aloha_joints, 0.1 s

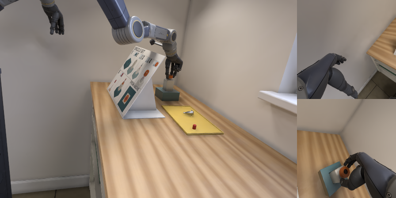R joints 23 45 -20 43 14 -49 0, 673 -339 973, 0 0 -100, 99 -16 0, 42, tips 14 19 124, 24 75 126, 6 75 125, -9 40 63, -22 39 57. L joints 62 43 -93 131 11 -109 70, 386 199 1131, 0 0 -100, -91 -42 0, 96, tips 15 12 123, 21 -106 124, 4 -106 125, -13 -107 122, -28 -104 102. Torso joints 789. Base. Camera -421 -699 1184, 88 38 -30, 43 -90 12
[1.080, 0.756, -1.618, 2.291, 0.196, -1.894, 1.219, 1.00, 0.015, 0.012, 0.123, 0.021, -0.106, 0.124, 0.004, -0.106, 0.125, -0.013, -0.107, 0.122, -0.028, -0.104, 0.102, 0.394, 0.778, -0.346, 0.757, 0.237, -0.862, 0.000, 0.43, 0.014, 0.019, 0.124, 0.024, 0.075, 0.126, 0.006, 0.075, 0.125, -0.009, 0.040, 0.063, -0.022, 0.039, 0.057, 0.789, 0.000, 0.000, 0.000]

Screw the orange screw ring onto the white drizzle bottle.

[1.082, 0.755, -1.623, 2.290, 0.192, -1.892, 1.220, 1.00, 0.015, 0.012, 0.123, 0.021, -0.106, 0.124, 0.004, -0.106, 0.125, -0.013, -0.107, 0.122, -0.028, -0.104, 0.102, 0.454, 0.860, -0.381, 0.617, 0.622, -0.873, -0.571, 0.34, 0.015, 0.024, 0.124, 0.024, 0.070, 0.126, 0.006, 0.071, 0.125, -0.010, 0.040, 0.066, -0.021, 0.039, 0.060, 0.789, 0.000, 0.000, 0.000]
